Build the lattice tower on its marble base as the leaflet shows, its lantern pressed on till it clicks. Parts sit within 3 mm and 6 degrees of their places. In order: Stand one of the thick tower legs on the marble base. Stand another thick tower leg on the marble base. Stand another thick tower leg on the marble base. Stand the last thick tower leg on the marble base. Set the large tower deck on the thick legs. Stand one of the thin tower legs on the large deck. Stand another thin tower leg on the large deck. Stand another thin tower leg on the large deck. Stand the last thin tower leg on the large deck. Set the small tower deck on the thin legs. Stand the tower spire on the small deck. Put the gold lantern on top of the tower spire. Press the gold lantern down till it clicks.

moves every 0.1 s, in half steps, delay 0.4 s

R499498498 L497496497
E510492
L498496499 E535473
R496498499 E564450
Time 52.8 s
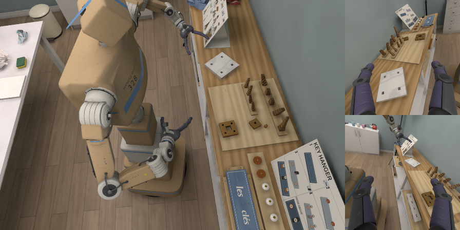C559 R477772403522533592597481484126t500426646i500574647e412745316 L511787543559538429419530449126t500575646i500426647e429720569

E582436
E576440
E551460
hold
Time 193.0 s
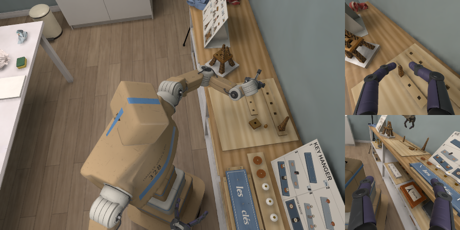C559 R492815306548533581587481455126t500426646i500574647e404787241 L590800477529564571590508456028t500522646i500478647e517768464

L502520522505474504500
L500510511504486501500
hold
hold
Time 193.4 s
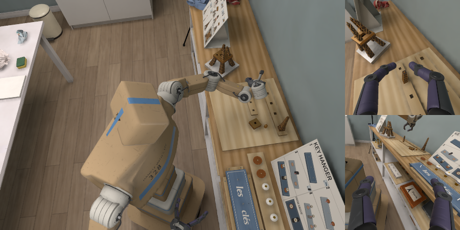C559 R492815306548533581587481455126t500426646i500574647e404787241 L591807484508560579597513480028t500522646i500478647e524769455

hold
L498498499500500500500
hold
L496512499
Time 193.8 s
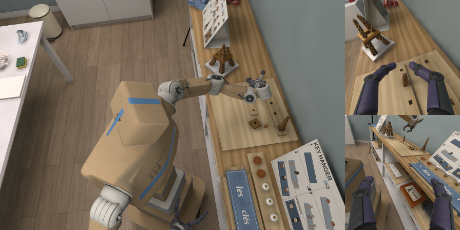C559 R492815306548533581587481455126t500426646i500574647e404787241 L592808485502559581598514487028t500522646i500478647e526769451

L493538495
L490564492
L490578487
L489578485
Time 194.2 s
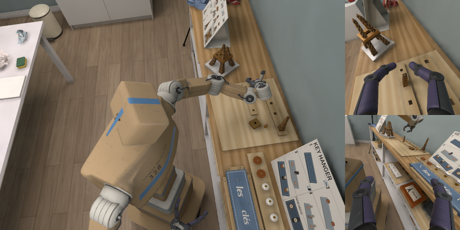C559 R492815306548533581587481455126t500426646i500574647e404787241 L592810485502559581598515487028t500522646i500478647e526770450

L489570485e501530449
L487556489e503522449
L489540489e503514458
L494522493
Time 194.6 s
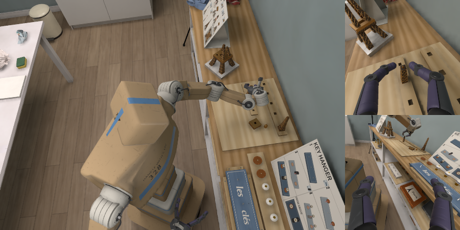C559 R492815306548533581587481455126t500426646i500574647e404787241 L590825483502559581598515487028t500522646i500478647e526776443

hold
hold
L496496499
hold
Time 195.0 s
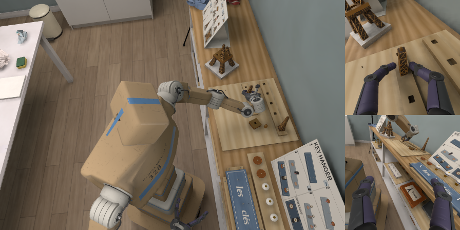C559 R492815306548533581587481455126t500426646i500574647e404786241 L589835481502559581598515487028t500522646i500478647e526780435

hold
hold
hold
L498496499
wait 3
Lt500495500i500506500
hold
Lt500495500i500506500
